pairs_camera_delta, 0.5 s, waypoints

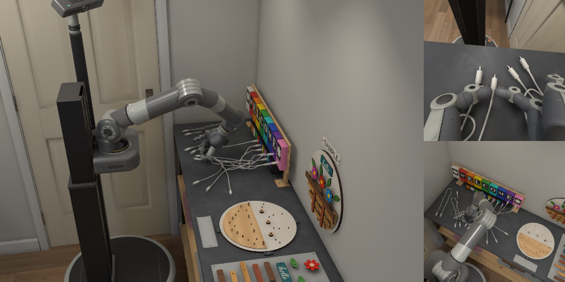R -55 75 2421, -60 68 41, -12 -59 80, 4, tips 0 -16 158, 30 112 167, 0 11 161, -30 121 160. Base. Camera 2144, -1 -86 -50

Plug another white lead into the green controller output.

position x=-1 y=-20 z=-13 rotation rx=-0.1 ry=+0.0 rz=+0.0 grip=-4 thumb thumb_x=+0 thumb_y=+14 thumb_z=-9 index index_x=+0 index_y=-7 index_z=+4 middle middle_x=+0 middle_y=-23 middle_z=-16 ring ring_x=+0 ring_y=-15 ring_z=+11 | base forward=+0 left=+0 turn_left=+0.0
